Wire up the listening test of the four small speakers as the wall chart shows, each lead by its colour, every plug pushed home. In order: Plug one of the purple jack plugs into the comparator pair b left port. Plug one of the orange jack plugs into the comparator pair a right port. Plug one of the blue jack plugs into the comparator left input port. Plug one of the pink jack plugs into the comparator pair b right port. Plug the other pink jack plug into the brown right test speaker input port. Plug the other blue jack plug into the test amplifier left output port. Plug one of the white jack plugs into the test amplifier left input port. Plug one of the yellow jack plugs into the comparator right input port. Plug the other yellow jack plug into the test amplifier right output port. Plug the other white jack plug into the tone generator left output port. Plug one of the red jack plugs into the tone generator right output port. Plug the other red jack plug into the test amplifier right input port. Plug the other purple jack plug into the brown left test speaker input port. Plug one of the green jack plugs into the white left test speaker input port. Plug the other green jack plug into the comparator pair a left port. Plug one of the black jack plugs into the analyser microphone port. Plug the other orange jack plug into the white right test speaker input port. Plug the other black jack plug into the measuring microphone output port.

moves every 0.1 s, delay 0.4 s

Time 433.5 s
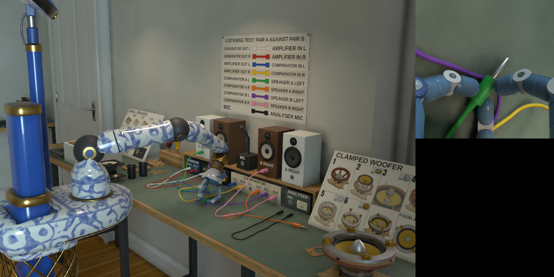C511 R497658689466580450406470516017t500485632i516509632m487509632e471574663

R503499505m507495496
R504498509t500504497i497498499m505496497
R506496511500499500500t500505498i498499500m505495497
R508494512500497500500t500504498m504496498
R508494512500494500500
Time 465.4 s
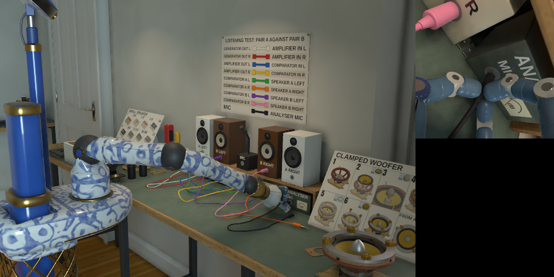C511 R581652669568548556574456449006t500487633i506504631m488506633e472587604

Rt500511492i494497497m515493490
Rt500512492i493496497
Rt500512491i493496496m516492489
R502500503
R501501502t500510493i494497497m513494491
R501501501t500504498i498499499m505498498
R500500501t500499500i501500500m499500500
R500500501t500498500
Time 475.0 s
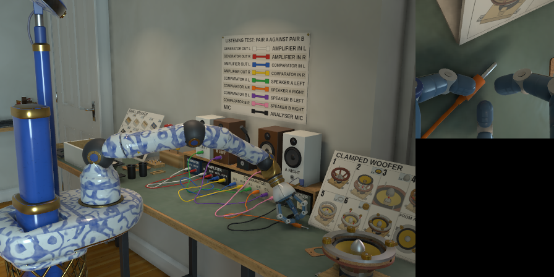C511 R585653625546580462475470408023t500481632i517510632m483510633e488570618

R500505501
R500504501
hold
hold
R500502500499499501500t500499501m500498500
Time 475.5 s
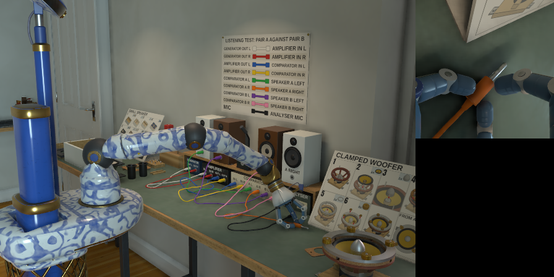C511 R585658625546580462475470408023t500481632i517510632m483510633e489572618

R500501500t500502501i498499500m502497500
Rt500505500i496498500m504497500
Rt500505500m504497500
Rt500505500i496498500m505498500
Rt500499500i496498500m500500499
Ri496498500
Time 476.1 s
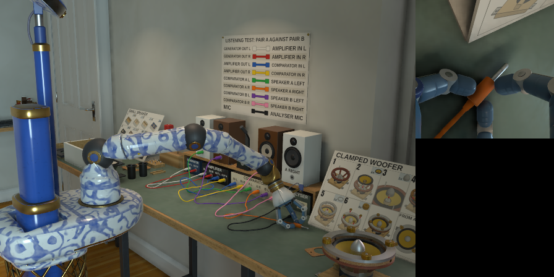C511 R585658626546580462476470408022t500481632i517510632m483510633e489573618

Rt500501499i499500499m502498498
Rt500504498i498499498m506496497
Rt500505498i496498497m507496497
hold
Rm505496497
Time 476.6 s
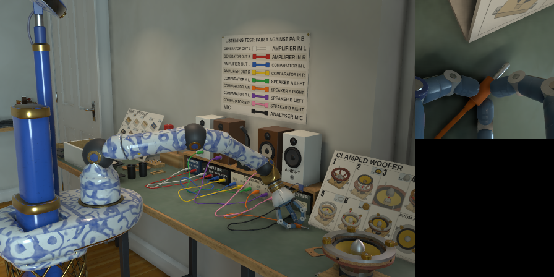C511 R585658625546580462476470408015t500484633i512507633m486509633e489573618

Ri498499500
hold
hold
R500498500t500505497m506494496
R500495500500499500500m506494495
R498491501500498500500t500504497i499499500m505495496
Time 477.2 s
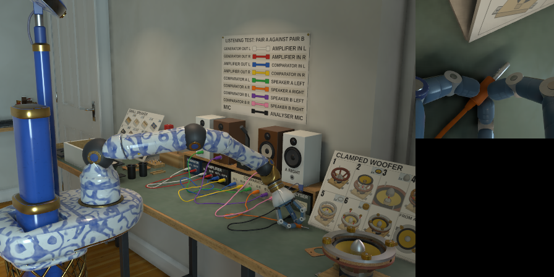C511 R585658626546580461476469408012t500485633i510506630m488509633e489573618

R497487502500496500500i500500501m504495496
R495484502500494499500
R492483503500492499500i501500501
R490482505500489500500
R489481507500486500500
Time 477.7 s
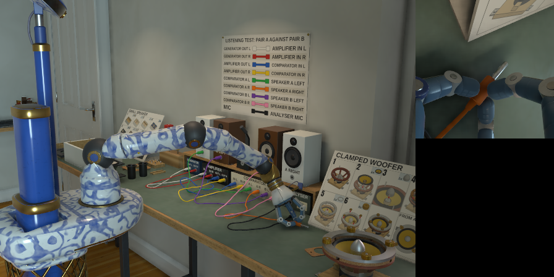C511 R584655626547580463478469407011t500485633i510506631m488509633e488571618

R487481507500484499500t500505497i499500500m505494496
R486482508500483499500m505493495e486474481
R485483508500483499500t500505496i498499499m506493495
R486484508500483500500
R487484509500482500500i499499500
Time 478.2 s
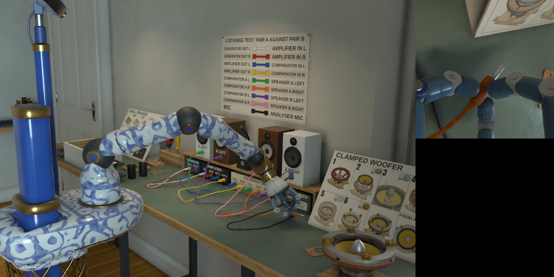C511 R580646629555579473497469405012t500485633i511506631m488509633e484557612

R488485511501482499500
R491486512501482499500
R494487514500482499500
R497489515500483499500
R499490518501482500500
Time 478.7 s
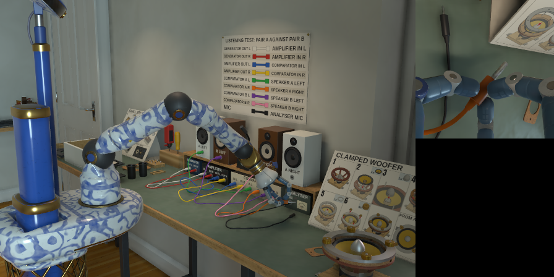C511 R572637634563577492528468409012t500485633i510506631m488508633e476544603

R501491519501482500500
R503492520501482499500i499500500m505493495
R503492521501482499500t500506496
R504492521501483498500
R505494521501484498500t500505496
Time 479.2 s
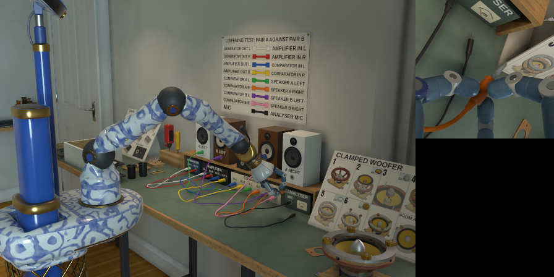C511 R570630644563576514556468423012t500485633i511506631m488508633e472540598

R507495520501485499500
R508496517501488499500
R508498515501491499500t500505497i501501501m504494496
R508499514500493499500
R508500511500496500500
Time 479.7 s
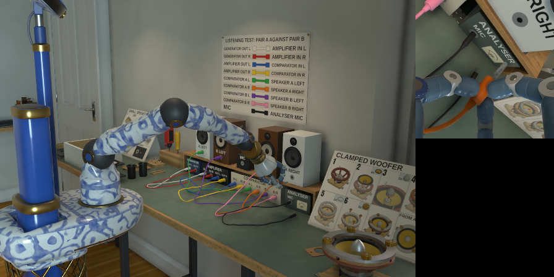C511 R572626656558575533576467444012t500485633i510506631m487508633e475548590

R506500507500498500500
R504500505
hold
hold
hold
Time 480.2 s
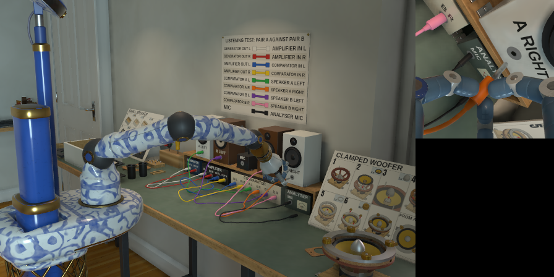C511 R576626663553574541582467454012t500485633i511506632m487508633e480559590

R500500500
R501500501
R502499501499500501500
R503498502
R504498503499500502500i500499500m504495496
R504498504
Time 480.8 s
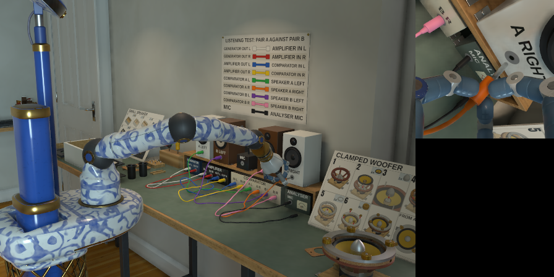C511 R577626664553574541583467455013t500485633i511507632m487508633e480560591

R504499504
R504500504
R504500503
R504499503
R503499502
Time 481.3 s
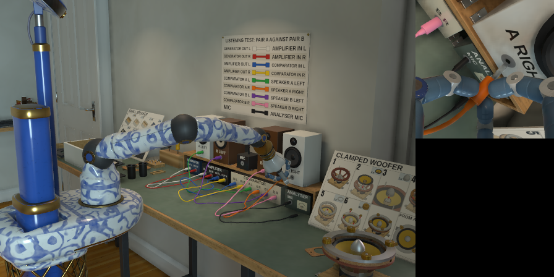C511 R579625665551576540583468455013t500485633i511506632m487508633e482561593

hold
hold
hold
R499499500502499496500t500507495i497498498m507493494
R499499500504498493500t500508494i495497497m508492493
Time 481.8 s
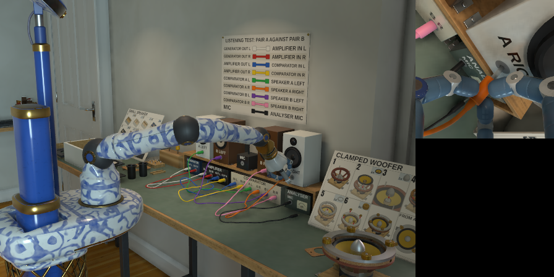C511 R581625667551576540583468455013t500485633i511506632m487508633e483563596

R501499500505498493500
R502500502505498494500t500507495i497499498m507493494
R503500503t500508495m508492493
R503500504t500509494i498499498m509491492
R504500505i497498498m511491491
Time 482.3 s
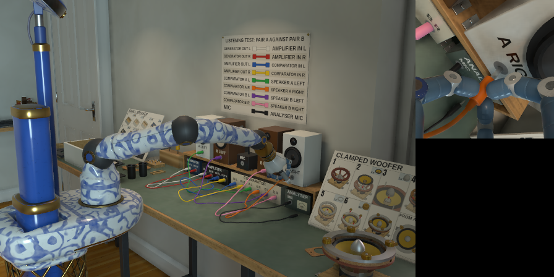C511 R581625667555571544582464455011t500485633i509505631m487508633e482563593

R505500505t500510493i496498498m512490490
Rt500511492m512489489
hold
R501499501
hold
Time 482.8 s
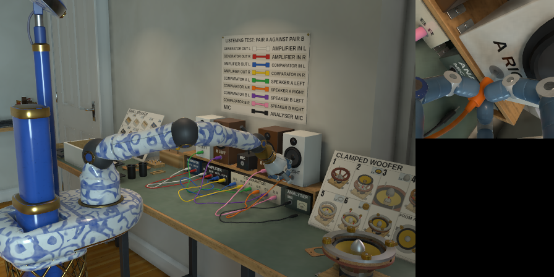C511 R582625668557567547581462455010t500485632i507504629m487508632e482564592

R500500500
Rt500508494i498499499m509492492
Rt500503498i499499500m503497498
Rt500499500i501500500m499500500
Rt500498500i501501500m499501500
Rt500498500i502501500m498501500
Rt500497500i503502500m498501500
Rt500496500i504502500m497502500
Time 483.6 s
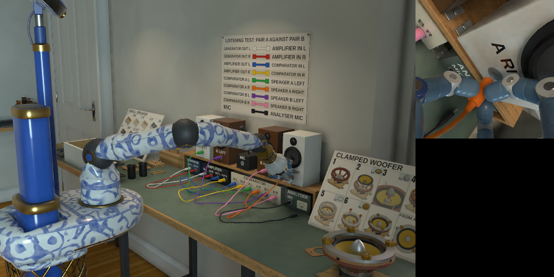C511 R583625669557567547581462455010t500485633i507504629m487508633e483565592

Rt500497500m498501500
Rt500499500i505503502
Ri505503503
R499499499
R498500498502500498500i503502502
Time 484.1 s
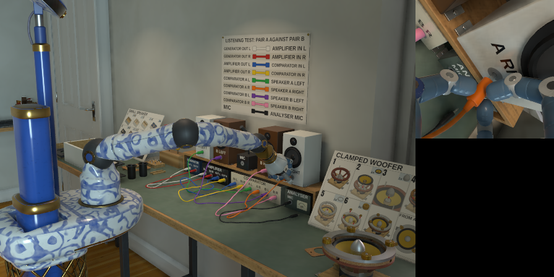C511 R583625669557567547581462455016t500481633i510505629m484509633e483565592

R496500497503500496500
R494500496505500494500
R493501494506500493500
R494501495505500494500
R495501497504500496500
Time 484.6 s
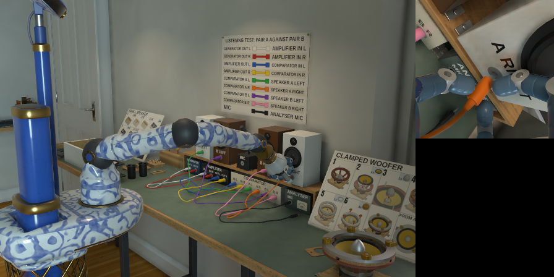C511 R582625668558566548581462455022t500480633i516509632m483510633e482565591

R496501499
R498500499
hold
R500500500
hold
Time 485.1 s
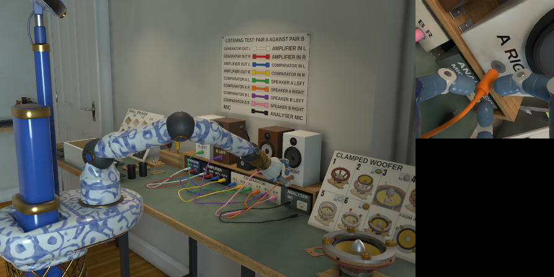C511 R580625666565555553576458451023t500480633i517509632m483510633e479558589

R501500501
R501501501t500503500i498499501m502498500
Rt500506500i496498501m504497500
Ri496498500m504497500
Rt500505500i495497500m505498500
Rt500504500i495497500m505498500
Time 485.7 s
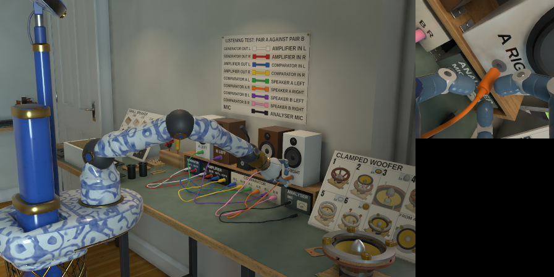C511 R579625666565555553576458451023t500480633i517509632m483510633e479557589

Rt500504500i495497500m505498500
Rt500504500i495497500m505497500
Rt500503498i495497497m504497497
R501500501t500503497i494497495m505497495
Rt500505497i493496495m507496495
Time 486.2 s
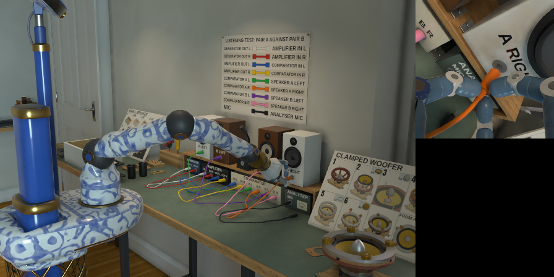C511 R579625666565555553576458451010t500487633i511506633m489507633e479557589

R502499501
R503499503
R505499505
R506500506t500506497i494497496m508496495
R508500507501499499500t500505497i495497497m507497496
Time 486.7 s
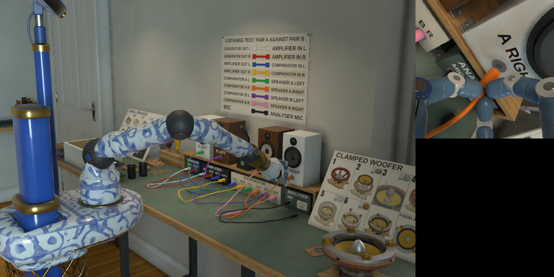C511 R579625666565555553576458451006t500489633i509505633m490506633e479557589

R510500509
R509501508
R507500507
R507500507
hold
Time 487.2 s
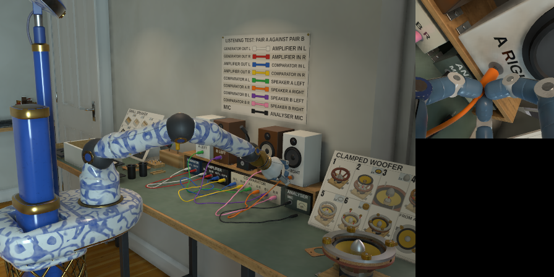C511 R581625667564554554576458451005t500488633i508504632m490505633e480561588

hold
R504501504
R501501503t500505498i497499498m506498497
R501501502t500501499i499499499m502499499
Rt500499500i501500500m499500500
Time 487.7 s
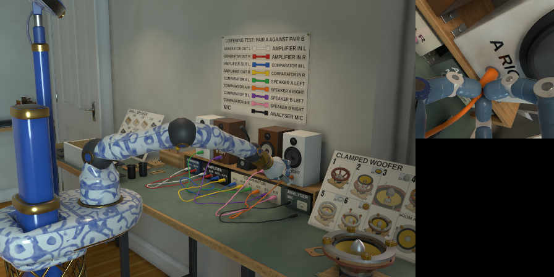C511 R582625668564554554576458451006t500487633i507504632m489504633e481564588

Rt500498500
Rt500497500i502501500m498501500
R500501502t500496500i503502500m497502500
Rt500494500i507504500m494504501
Rt500496500i507505501m494505501
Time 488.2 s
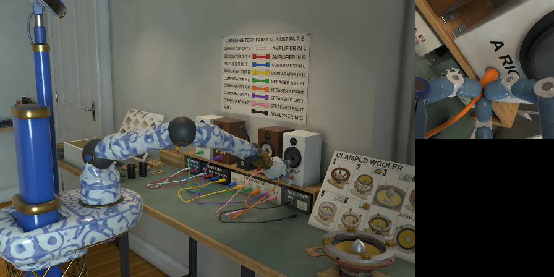C511 R582625668565554554576458451006t500487632i507504631m489505632e481563588

Rt500498500i506504501
Rm499502500
hold
Rm501500500
R499499499
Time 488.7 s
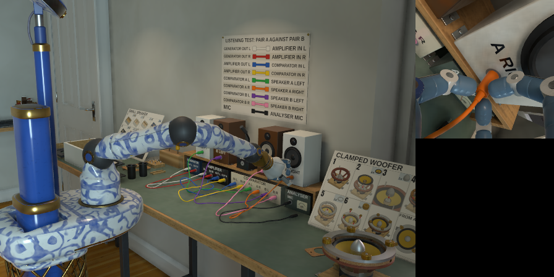C511 R582625669565554554576458451018t500481633i513507632m484508633e481563589

R498497498
R497495497
R497492495499501501500
R497490491498501502500
R496490485497501504500
R495490479497502505500
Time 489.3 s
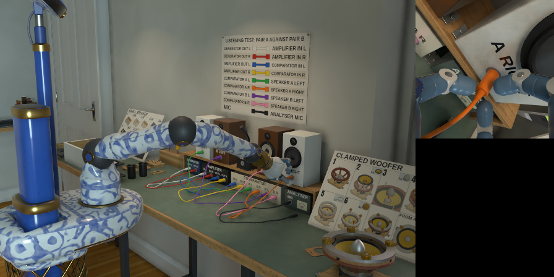C511 R582625668565554554576458451022t500481632i516509632m483510633e480562588

R495493474496502506500
R496498472495502507500
R498508472494503508500
R499516475493503509500
R499525481493503509500t500502499i497498498m503498498
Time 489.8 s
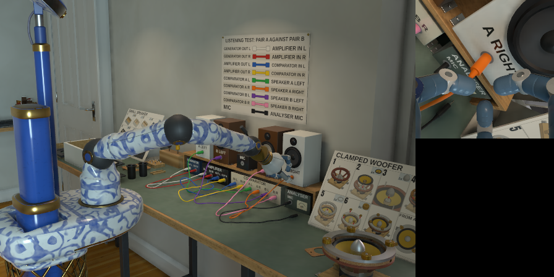C511 R580620662563559550577460451022t500481632i516509632m483510633e477560583

R501530487494503508500t500501500i499500500m501499500
R502532495495503507500t500502499i497498498m503498498
R502530500496502506500t500500501i501501501m500500501
R502526501497502504500
R503520501497502502500
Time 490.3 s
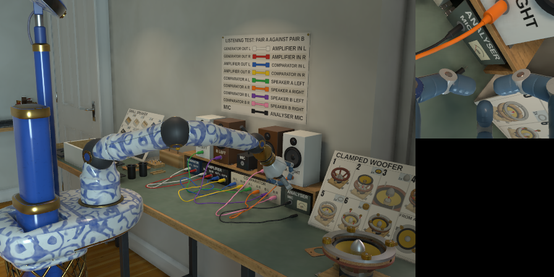C511 R578626647555573540580466451021t500481632i516509632m484510632e476562580

R503512502498501501500
R502507502
hold
hold
hold
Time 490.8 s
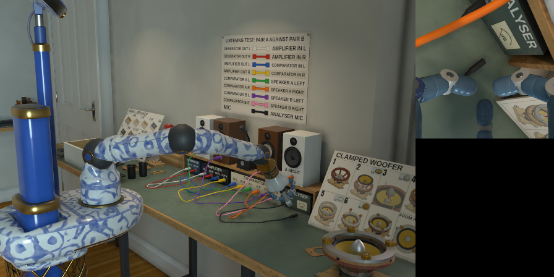C511 R579642646549581533581471450019t500482633i515509632m485509632e481568585

R503502501500498501500
R506505503500497501500
R510510505500495500500
R512513507500493500500
R512515507500493500500
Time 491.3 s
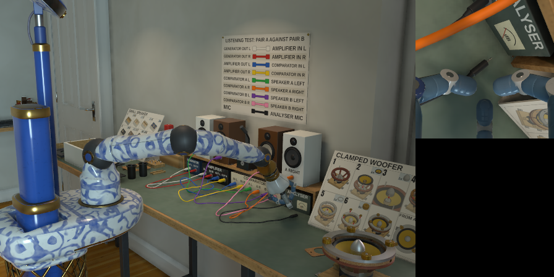C511 R580643647549581532581470450020t500482633i516509632m485509633e482569586

R510514506500495500500
R506510503
R503506502
R502502500500500499500
hold
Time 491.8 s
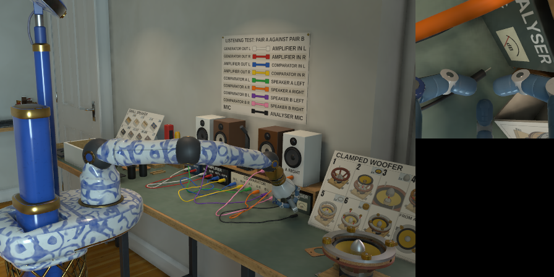C511 R585649650544582537587472459020t500482633i516509632m485509633e485580591

R500500500
hold
hold
R500502500
R499504500
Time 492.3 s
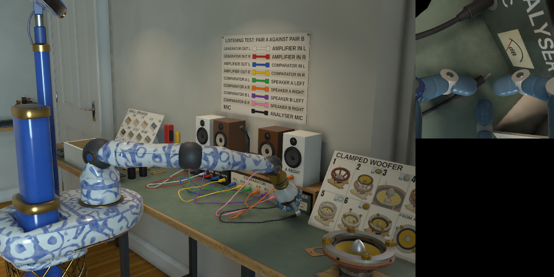C511 R587652651544582538587471461020t500482633i516509632m485509633e487584594

R499507500499499500500
R499509500
R499508500500501500500
R499506500500503500500
R500503499500507500500
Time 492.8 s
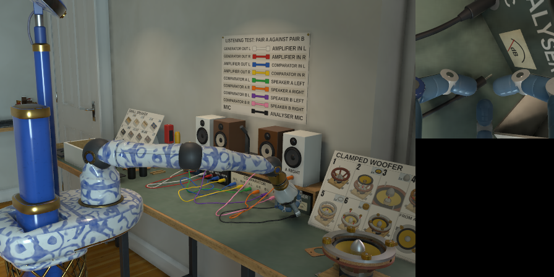C511 R586653651544581538587471461020t500482633i516509632m485509633e487584594

R500501500500511500500
R500501500500511500500
R500502500500508500500
R500503500500504500500
R500502500
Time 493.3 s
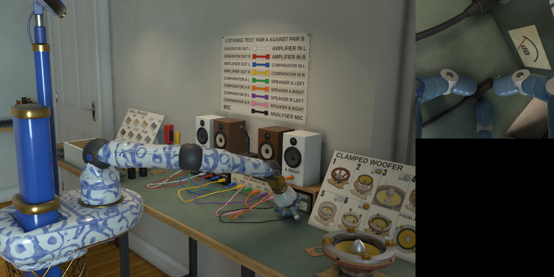C511 R586657650545582535585471457020t500482633i516509632m485509633e487585594

R500502500
hold
hold
Rt500505500i496498500m504497500
hold
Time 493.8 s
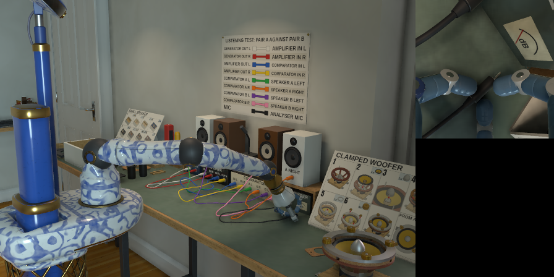C511 R586658650550582530579471447020t500482633i516509632m485509633e487581595

Rt500505500i496497500m504497500
Ri496497500m502499500
Rt500499500i496497500m500500499
Ri496498500
Rt500501499i499500499m501499499
Rt500504498i497499498m504497498
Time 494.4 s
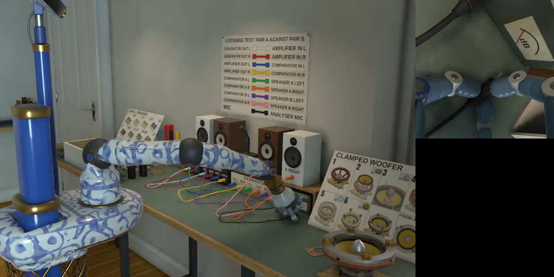C511 R586658650549582530580471447012t500486633i512507633m488507633e487581596

Rt500505498i496498497m506496497
hold
hold
Ri499499499
Rt500504497i499499500m505495496
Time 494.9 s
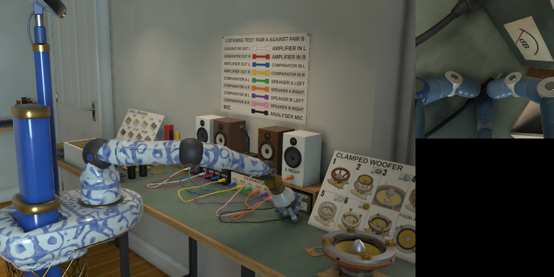C511 R586658650550582530579471447010t500487633i510506632m488508633e487581596

hold
Ri500500501
hold
hold
R500498500
